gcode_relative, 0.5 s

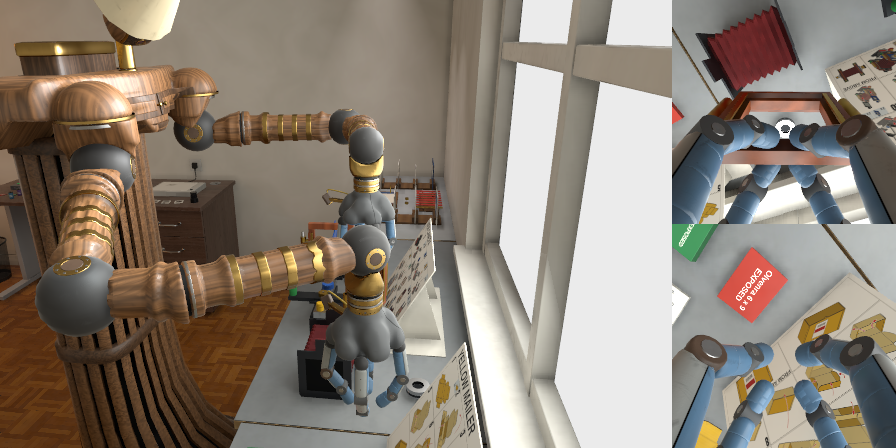R 657 -460 238, 0 0 -100, 100 -1 0, 36, tips 0 -28 179, 28 0 179, 0 28 179, -28 0 179. L 627 -85 332, 1 -1 -100, -37 93 -1, 21, tips 0 21 177, 20 1 176, -1 -20 176, -21 -1 176. Base. Camera 724 -1199 835, -14 93 -34, 99 14 -2

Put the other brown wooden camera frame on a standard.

T1 G91 G1 X0.3 Y-0.3 Z-0.3
T2 G91 G1 X-50.9 Y82.7 Z61.9 A-0.1 B0.0 C-19.6 S6.9
